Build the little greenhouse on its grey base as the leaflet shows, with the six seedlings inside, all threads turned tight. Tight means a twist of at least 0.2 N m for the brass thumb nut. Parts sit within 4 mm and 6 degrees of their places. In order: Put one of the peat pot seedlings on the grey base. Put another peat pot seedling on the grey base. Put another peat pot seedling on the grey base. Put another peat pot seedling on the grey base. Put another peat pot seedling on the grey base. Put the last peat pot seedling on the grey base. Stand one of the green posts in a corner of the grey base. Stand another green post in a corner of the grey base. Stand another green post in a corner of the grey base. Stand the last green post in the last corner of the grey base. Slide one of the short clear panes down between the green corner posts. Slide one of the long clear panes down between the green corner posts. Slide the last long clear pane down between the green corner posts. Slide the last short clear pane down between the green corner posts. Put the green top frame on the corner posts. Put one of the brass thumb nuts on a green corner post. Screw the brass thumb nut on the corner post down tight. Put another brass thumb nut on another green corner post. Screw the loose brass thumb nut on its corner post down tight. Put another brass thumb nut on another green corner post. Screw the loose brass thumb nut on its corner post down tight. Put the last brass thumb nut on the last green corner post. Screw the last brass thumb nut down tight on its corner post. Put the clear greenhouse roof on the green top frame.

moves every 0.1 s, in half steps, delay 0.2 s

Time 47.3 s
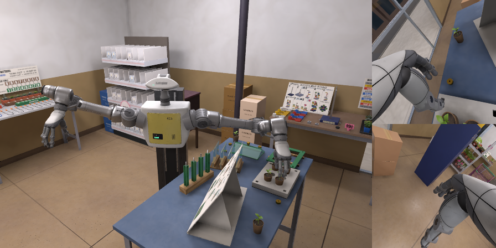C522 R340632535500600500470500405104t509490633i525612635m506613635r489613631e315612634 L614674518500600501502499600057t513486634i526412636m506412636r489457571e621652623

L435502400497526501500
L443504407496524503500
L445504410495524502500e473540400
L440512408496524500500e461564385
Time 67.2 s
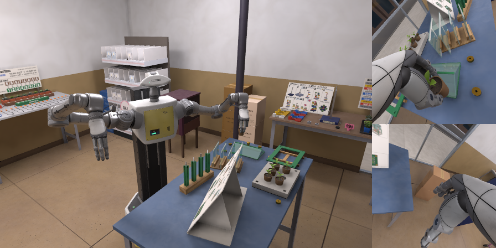C522 R407632504500600500533500405104t509490633i525612635m506613635r489613631e328613567 L601677663499600501496498600036t514477634i526424635m507425635r489454560e567671751

L535474385496492498500t500486497
L535480385497492496500t500486497
L536484383496492498500t500486497m500506499
L534486387496492498500t500486497e547438419
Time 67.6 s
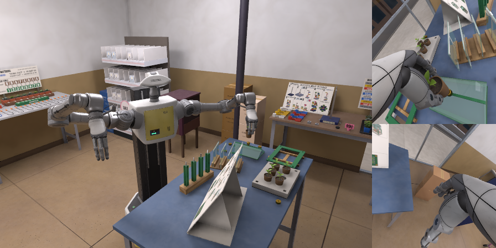C522 R407632504500600500533500405104t509490633i525612635m506613635r489613631e328613567 L609672637498600502491498600036t514477634i526424635m507425635r489454560e582654737

Re501500498 L535486390495490497500t500486497e542464411
L536488392495490497500t500487497m500506498e539496403
L536490392495492497500t500487497e537528386
L535490385496494498500t500487498
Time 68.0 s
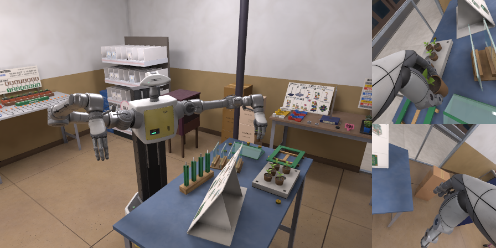C522 R407633504500600500533500405104t509490633i525612635m506613635r489613631e328613567 L617669613498600502484498599035t514476634i526425635m507425635r489454560e592645717

L533494380496492498500t500487497
L532498379497492496500t499487497
L533502380497492496500t499487497
L533512380497492496500t499487497
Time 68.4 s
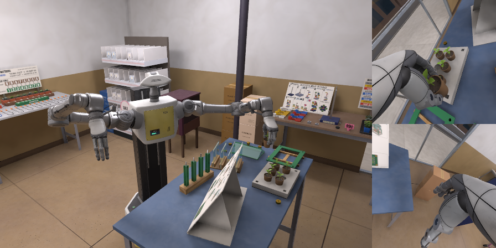C522 R407632504500600500533500406104t509490633i525612635m506613635r489613631e328613567 L625668588498600501478498598035t514476634i526425635m507425635r489454560e597651689

L532524383497492496500t499487497
L530538391497494496500t499487497
L527552406497494496500t499487497
L518568431t499487497
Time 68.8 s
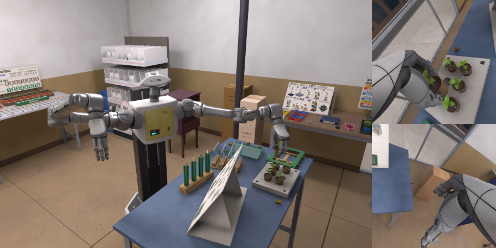C522 R407632504500600500533500405104t509490633i525612635m506613635r489613631e327613567 L634674560498600501472499596035t514476634i526425635m507425635r489454560e594652662

L510574455500498496500t499487497
L504568479500498496500t499487497
L499550493t499487497
L498528499t499487497
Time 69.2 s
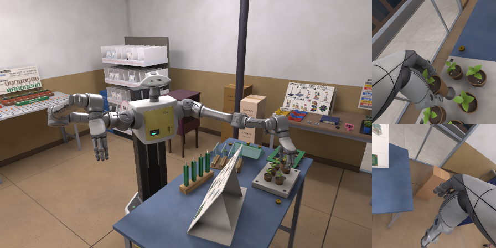C522 R407632504500600500533500405104t509490633i525612635m506613635r489613631e327612568 L636687552499600501470499595035t514476634i526425635m507425635r489454560e590657651

Lt499487497
Lt499487497
Lt499487497
L498502504497500501500t499487497
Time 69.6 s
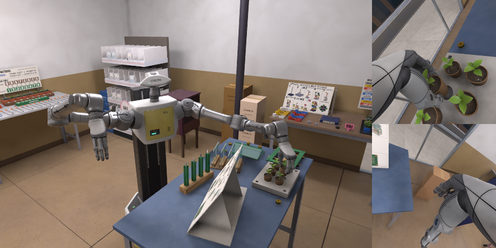C522 R407632504500600500533500405104t509490633i525612635m506613635r489613631e327612568 L636690552500600500470499595035t514476634i526425635m507425635r489454560e589659651

L495512504495500502500t499487497
L495522506493500501500t499487498
L497526505t498487498
L498526504t498487497
